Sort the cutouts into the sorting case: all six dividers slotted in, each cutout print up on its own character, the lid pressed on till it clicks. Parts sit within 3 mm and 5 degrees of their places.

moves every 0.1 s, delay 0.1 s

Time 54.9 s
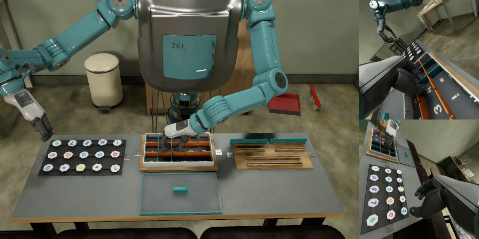C541 R398661419500600500573500432032t515523625i524570625m507570625e388641497 L494690433486599502599514503011t513467624i521438624m505443627e577654477

L501481500500497500500m500496499
L502478501501491500500m499498500e509493497
L508481502501486499500m499499500e517496500
L520488503501482498500i500501501m499499500
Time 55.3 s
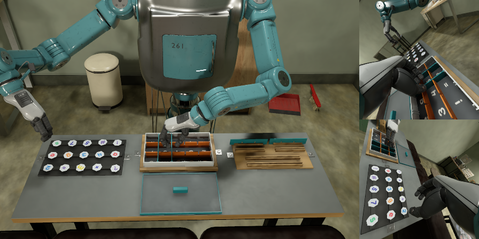C541 R398661419500600500573500432032t515523625i524570625m507570625e388641497 L495682433486599501598513511012t513467624i521438624m505440626e579652476

L529494505502481498500i500502500
L532497506502481499500i500502501
L532500506501481499500i500500501
L531500506501481498500i500500501
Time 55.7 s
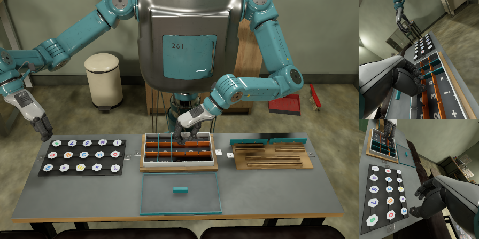C541 R398661420500600500573500432032t515523625i524570625m507570625e388641497 L507679435489599499592511538012t513467624i521439625m504439626e590654480

L532500505502481498500m500500499
L532500505502480499500
L532500506501480498500
L531500506501481498500
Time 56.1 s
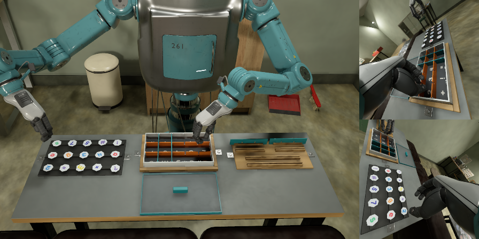C541 R398661419500600500573500432032t515523625i524570625m507570625e388641497 L520679437491600498578508563012t513467624i521439626m504439625e601656487

L531499505501481498500
L531500505502481498500
L531500505502481498500
L532500506501481498500
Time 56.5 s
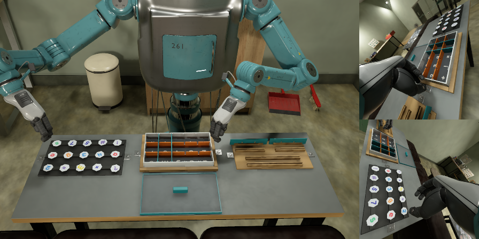C541 R398661419500600500573500432032t515523625i524570625m507570625e388641497 L534679439494600498557505582012t513467624i521439626m504439625e609656494

L532499506501481498500
L531500505501481498500
L532500505501481498500
L534500506502480498500
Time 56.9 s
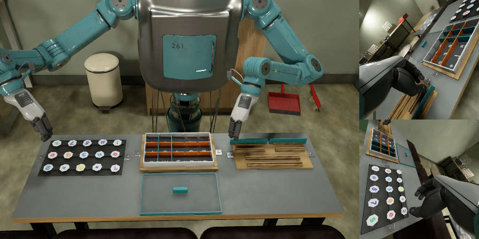C541 R398661419500600500573500432032t515523625i524570625m507570625e388641497 L547679442497600498533503594012t513467624i521439626m504439625e615656501

L532502505502480498500
L525506504501481498500
L516513503501484498500
L507521501501488499500
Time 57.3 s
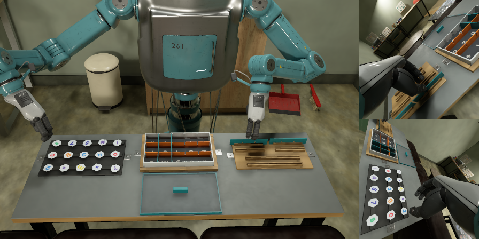C541 R398661419500600500573500432032t515523625i524570625m507570625e388641497 L559681444499600499505501600012t513467624i521439626m504439625e619655507

L501523500501493499500
L499518500
L500511500
hold
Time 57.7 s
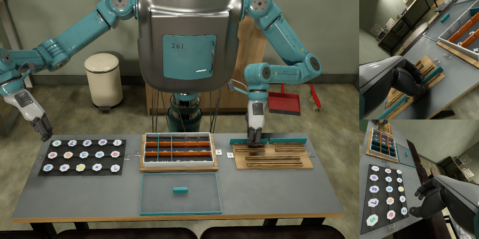C541 R398661419500600500573500432032t515523625i524570625m507570625e388641497 L560689444500600501496499600012t513467624i521439626m504439625e617659509

hold
hold
L499499501
L499499501499499500500
hold
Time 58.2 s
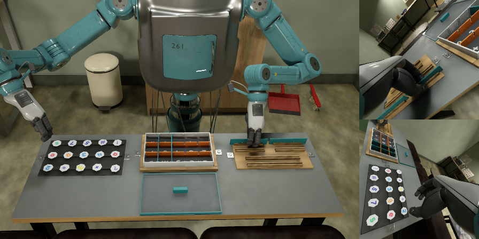C541 R398661419500600500573500432032t515523625i524570625m507570625e388641497 L560689444500600500496500600012t513467624i521439626m504439625e617659510

hold
hold
Lt501489498i500509497m500505500
hold
Lt501489498i500509497m500505500
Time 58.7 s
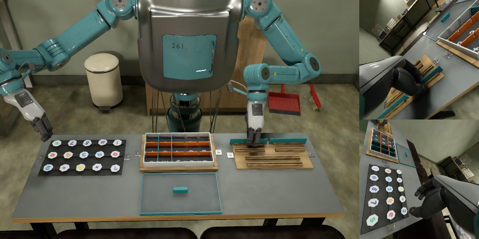C541 R398661419500600500573500432032t515523625i524570625m507570625e388641497 L560689444500600500496500600004t513462623i521444624m504441625e617659510

Lt502490497i500508497m500503500
Lt503488497
Lt503487496i499509496m500503500
Lt503485495m500504500
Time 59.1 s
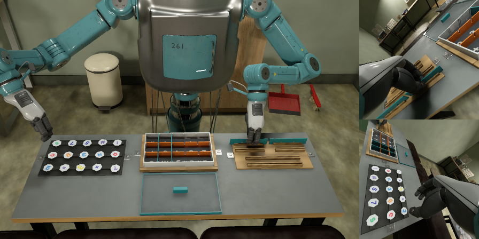C541 R398661419500600500573500432032t515523625i524570625m507570625e388641497 L560689444500600500496500600000t514458623i522446624m504444625e617659510

Lt504482492i498509496m500505499
Lm500506499
hold
hold
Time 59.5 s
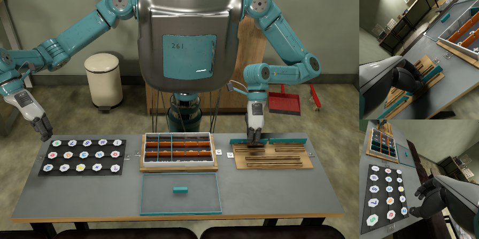C541 R398661420500600500573500432032t515523625i524570625m507570625e388641497 L560689444500600499496501600000t515457623i521445624m504445627e617659510

L500495500t502494498
L500490500t503491496
L500491500t504488495
Lt505483493
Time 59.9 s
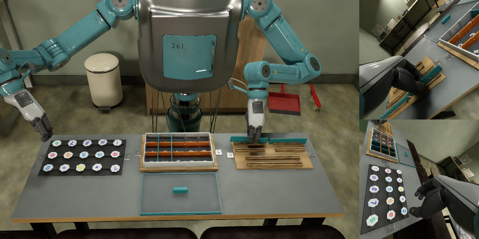C541 R398661419500600500573500432032t515523625i524570625m507570625e388641497 L560686444500600500496500600000t514459624i520446623m504446627e617659509

Lt505483493
Lt505483492
hold
L500495500
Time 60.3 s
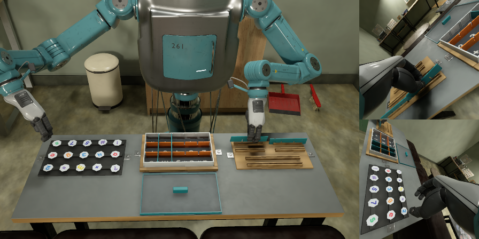C541 R398661419500600500573500432032t515523625i524570625m507570625e388641497 L560686444500600500496500600000t515458623i520445624m504446627e617658509

L500486500500501500500
L499481500500505500500
L498481500499512500500
L494485499499517500500
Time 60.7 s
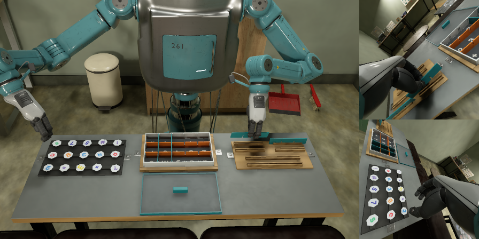C541 R398661419500600500573500432032t515523625i524570625m507570625e388641497 L559680444500600500501500600000t516457623i520445624m504446627e618657507

L487490497499519500500
L479495496499519500500
L475499495499518500500e494498488
L474501495499518500500
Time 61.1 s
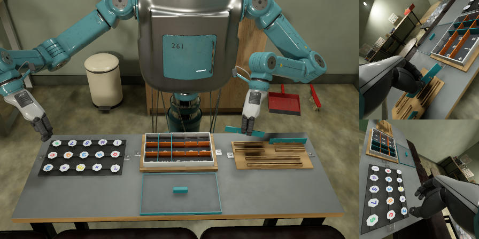C541 R398661419500600500573500432032t515523625i524570625m507570625e388641497 L553677443500600498527502596000t516457623i520445624m504446627e619654504

L474501495499519500500
L475501496498519501500
L475501496498519501500
L476501496499519500500
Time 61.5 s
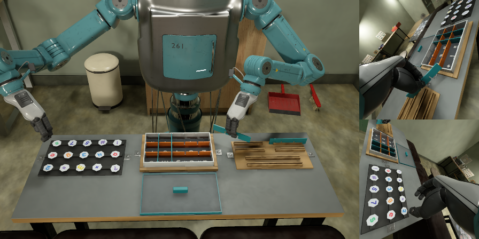C541 R398661419500600500573500432032t515523625i524570625m507570625e388641497 L542677441499600496552504585000t516457623i520445624m504446627e615654499

L475500495499519500500
L475500495499518500500
L476501495499518501500
L476501496499519501500
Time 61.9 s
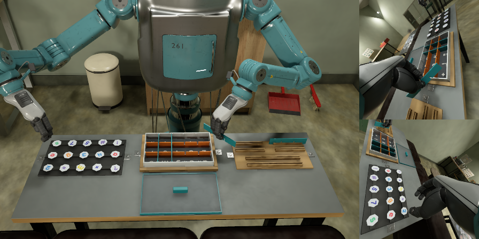C541 R398661419500600500573500432032t515523625i524570625m507570625e388641497 L532677439498600495573505568000t516457623i520445624m504446627e610654493

L476501496498519500500
L476501495498519500500
L475501495499519500500
L476501496499518500500
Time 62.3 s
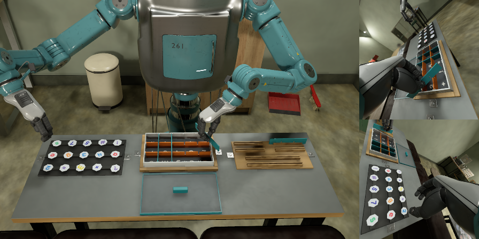C541 R398661419500600500573500432032t515523625i524570625m507570625e388641497 L522678437496600493589506545000t516457623i520445624m504446627e604653487

L476500496499518501500
L474501495499518501500
L472502494498518500500
L475503495498517500500
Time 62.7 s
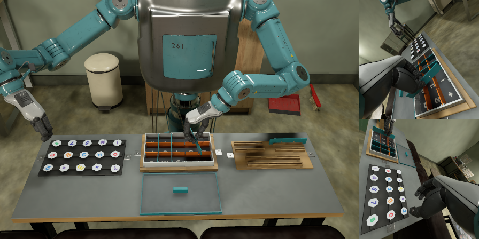C541 R398661419500600500573500432032t515523625i524570625m507570625e388641497 L511678435494600493598507520000t516457623i520445624m504446627e595651480

L483505497499514500500
L492504498499510500500
hold
L499500500
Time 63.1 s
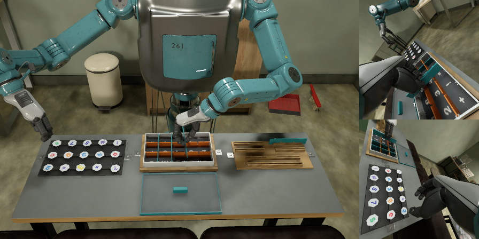C541 R398661419500600500573500432032t515523625i524570625m507570625e388641497 L505680434493600493600507501000t516457623i520445624m504446627e587650476

hold
hold
L502504500497503505500
L503507500495505509500
L503507500496504507500
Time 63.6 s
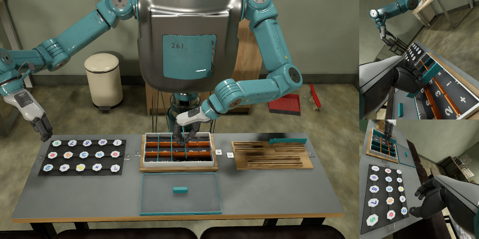C541 R398661419500600500573500432032t515523625i524570625m507570625e388641497 L505681433489599490599511498000t516457623i520445624m504446627e588650477

L501504500
L499504500
L500505501
L500504502
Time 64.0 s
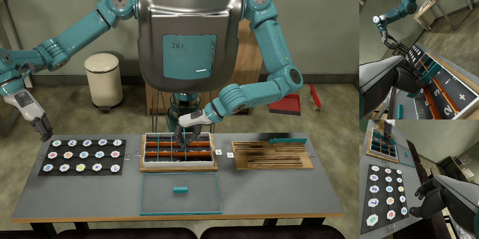C541 R398661419500600500573500432032t515523625i524570625m507570625e388641497 L505683433484598488599515495000t516457623i520445624m504446627e590653479

L500503502
L500503500503500500500
L500504499505500500500
L500503499504500501500
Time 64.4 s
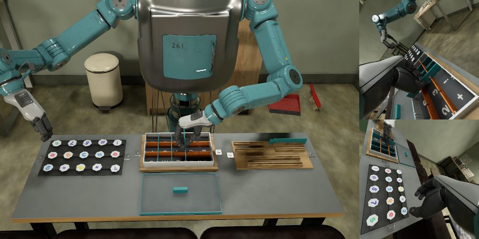C541 R398661419500600500573500432032t515523625i524570625m507570625e388641497 L505684434484598491599515496000t516457623i520445624m504446627e590653480

hold
hold
hold
L500503500
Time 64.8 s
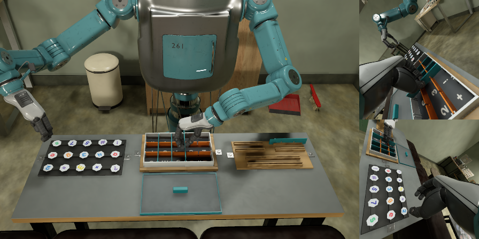C541 R398661419500600500573500432032t515523625i524570625m507570625e388641497 L505685434483598493599516496000t516457623i520445624m504446627e589654479

L501507499
L501511499
L500513500
L500509500
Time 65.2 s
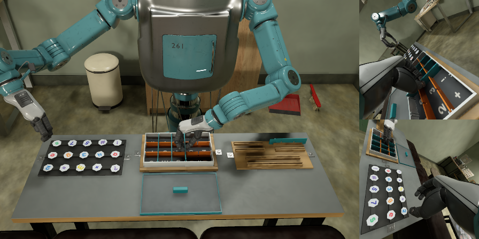C541 R398661419500600500573500432032t515523625i524570625m507570625e388641497 L505688433483598493599516496000t516457623i520445624m504446627e589654480

L500503500500501500500
hold
hold
Lt501503499i500496500m500495500
Lt501505499i499496500
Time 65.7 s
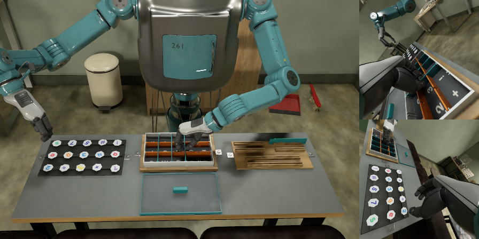C541 R398661419500600500573500432032t515523625i524570625m507570625e388641497 L505690434483598493599516495000t516457623i520445624m504446627e588655480

Lt501505499i499496500m500495500
Lt500507500i499496500
Lt499505502i501496501
Li501498501m500499499
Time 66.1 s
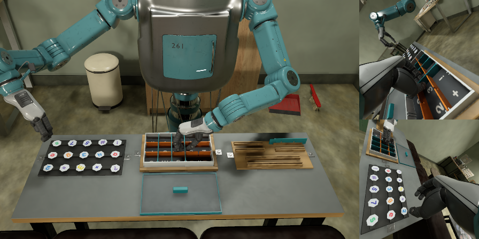C541 R398661419500600500573500432032t515523625i524570625m507570625e388641497 L505690434483598493599516495007t516463621i520440624m504441627e588655480

Li501500501
Lt499501501
Lm500499499
Lt500501501
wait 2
L500493500
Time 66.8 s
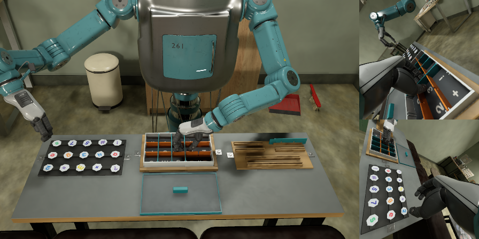C541 R398661419500600500573500432032t515523625i524570625m507570625e388641497 L505690433483598493599516495013t515467624i521439625m504439625e588655480

L500485500500499500500
L502479500501494500500
L506478501502489500500
L518483502502485500500
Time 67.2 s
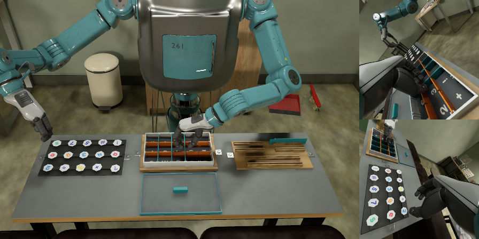C541 R398661419500600500573500432032t515523625i524570625m507570625e388641497 L505685433484598493599516499013t515467625i521439625m504439625e589654480

L531491504502483499500
L538497506502482499500
L539498506502482499500
L539500505503482499500
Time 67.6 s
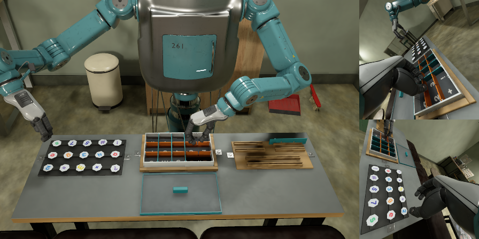C541 R398661419500600500573500432032t515523625i524570625m507570625e388641497 L516680435486599492596515523013t515467625i521439625m504439625e600653485

L539500505503481499500
L538500505502481499500
L538500505502482499500
L538500505502482499500
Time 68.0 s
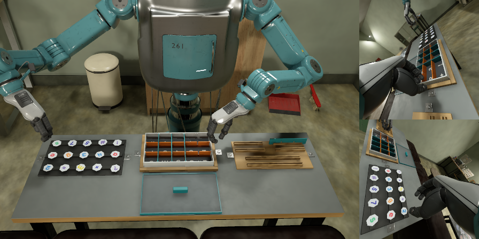C541 R398661419500600500573500432032t515523625i524570625m507570625e388641497 L533679437489599492587513548013t515467625i521439625m504439625e613653495

L539499505503481499500
L539499505503481499500
L538500505502482499500
L538500505502482499500e521484522
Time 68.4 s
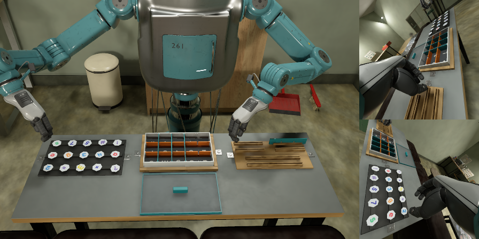C541 R398661420500600500573500432032t515523625i524570625m507570625e388641497 L549679439492599493570510570013t515467625i521439625m504439625e623649506

L538500505502481499500
L538499505503481499500
L538500505503482499500
L539500505502482498500
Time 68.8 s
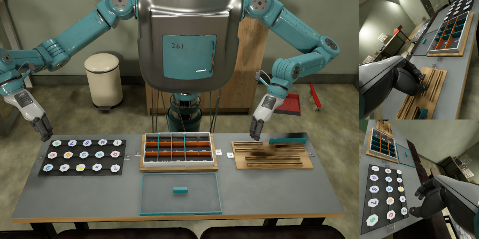C541 R398661419500600500573500432032t515523625i524570625m507570625e388641497 L565679442495600495549507587013t515467625i521439625m504439625e631643515

L539500505502481498500
L540499505502481499500
L539500505503481499500
L535504504503482499500
